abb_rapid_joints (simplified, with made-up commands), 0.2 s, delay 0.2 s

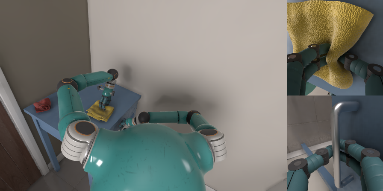R joints 83 38 -77 110 39 -56 40, 451 81 703, 30 49 -82, 43 70 57, 0, tips 0 -7 144, 12 6 146, -12 7 146. L joints 103 52 -75 76 -83 105 18, 527 214 821, -33 17 -93, 81 -45 -37, 7, tips 0 11 143, 12 -14 145, -12 -14 145. Torso joints 387. Base. Camera -223 123 1530, 78 -16 -60, -8 -98 16
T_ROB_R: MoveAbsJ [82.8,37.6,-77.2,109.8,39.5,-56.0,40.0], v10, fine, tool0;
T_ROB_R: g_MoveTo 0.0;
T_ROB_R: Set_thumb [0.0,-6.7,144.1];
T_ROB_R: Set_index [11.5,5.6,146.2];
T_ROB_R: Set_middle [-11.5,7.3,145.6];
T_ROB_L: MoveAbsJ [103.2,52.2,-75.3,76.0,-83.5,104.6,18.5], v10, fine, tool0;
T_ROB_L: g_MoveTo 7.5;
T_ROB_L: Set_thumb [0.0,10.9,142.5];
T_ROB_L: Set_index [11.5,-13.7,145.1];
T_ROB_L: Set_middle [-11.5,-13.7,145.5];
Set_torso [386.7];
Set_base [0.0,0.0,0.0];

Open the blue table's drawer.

T_ROB_R: MoveAbsJ [82.8,38.1,-77.6,110.5,39.2,-55.8,40.5], v20, fine, tool0;
T_ROB_R: Set_thumb [0.0,12.3,134.3];
T_ROB_R: Set_index [11.5,-8.0,138.8];
T_ROB_R: Set_middle [-11.5,-8.0,139.1];
T_ROB_L: MoveAbsJ [103.2,54.7,-74.4,80.3,-83.5,103.4,20.2], v100, fine, tool0;
T_ROB_L: g_MoveTo 0.0;
T_ROB_L: Set_thumb [0.0,-3.6,136.0];
T_ROB_L: Set_index [11.5,0.3,140.0];
T_ROB_L: Set_middle [-11.5,0.3,140.5];
